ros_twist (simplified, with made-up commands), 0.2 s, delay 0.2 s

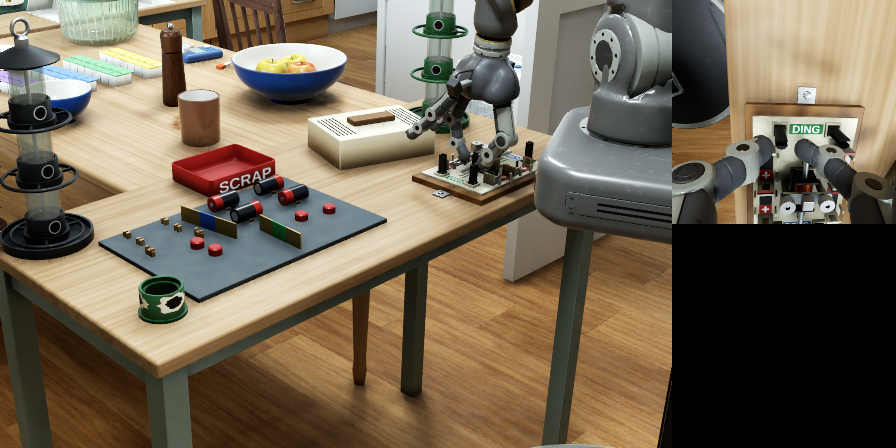R 328 -219 836, 9 -2 -100, 91 -40 9, 20, tips 0 -22 176, 30 115 165, 0 20 178, -30 116 164. Base. Camera -20 1280 1403, 34 -84 -42, -93 -37 1

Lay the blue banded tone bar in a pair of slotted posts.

twist: {linear: {x: 0.197, y: 0.175, z: 0.010}, angular: {x: -0.01, y: -0.01, z: 0.84}}
gripper: {position: 0.020}
thumb: {thumb_x: 0.000, thumb_y: 0.000, thumb_z: 0.000}
index: {index_x: 0.000, index_y: 0.000, index_z: 0.000}
middle: {middle_x: 0.000, middle_y: 0.000, middle_z: 0.000}
ring: {ring_x: 0.000, ring_y: 0.000, ring_z: 0.000}
cmd_vel: {linear: {x: 0.000, y: 0.000}, angular: {z: 0.00}}
